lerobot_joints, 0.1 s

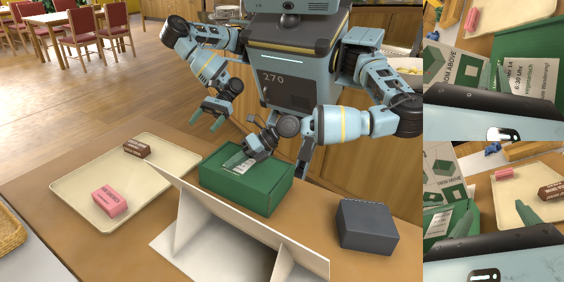R joints 139 21 -134 136 -164 93 135, 510 -125 924, 93 0 -35, -1 -100 -2, 90. L joints 109 41 -93 105 -127 34 -23, 610 66 892, 56 -58 -59, -73 -1 -68, 12. Torso joints 376. Base. Camera 1167 446 1419, -65 -53 -54, -61 79 -3
{"right_j1.pos": 139.2, "right_j2.pos": 21.5, "right_j3.pos": -134.3, "right_j4.pos": 135.6, "right_j5.pos": -164.0, "right_j6.pos": 92.8, "right_j7.pos": 134.5, "right_grip.pos": 82, "left_j1.pos": 109.1, "left_j2.pos": 41.1, "left_j3.pos": -92.8, "left_j4.pos": 104.8, "left_j5.pos": -127.5, "left_j6.pos": 33.7, "left_j7.pos": -22.9, "left_grip.pos": 11, "t1.pos": 376.1, "forward.pos": 0.0, "left.pos": 0.0, "turn_left.pos": 0.0}

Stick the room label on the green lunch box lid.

{"right_j1.pos": 139.2, "right_j2.pos": 21.5, "right_j3.pos": -134.4, "right_j4.pos": 135.5, "right_j5.pos": -164.0, "right_j6.pos": 92.7, "right_j7.pos": 134.5, "right_grip.pos": 82, "left_j1.pos": 109.0, "left_j2.pos": 41.0, "left_j3.pos": -93.0, "left_j4.pos": 104.6, "left_j5.pos": -127.4, "left_j6.pos": 33.7, "left_j7.pos": -22.9, "left_grip.pos": 12, "t1.pos": 376.0, "forward.pos": 0.0, "left.pos": 0.0, "turn_left.pos": 0.0}
